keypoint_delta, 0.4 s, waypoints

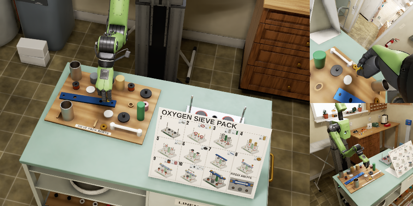R -135 1354 1128, 0 100 0, -12 0 -99, 6, tips 15 35 124, 23 56 125, 6 56 125, -10 43 56. Base. Camera 1500, 3 78 63, 100 -4 0

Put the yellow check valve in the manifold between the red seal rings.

R503499499499500494500500507t500507498i499497499m500495498r500499501 B473498588
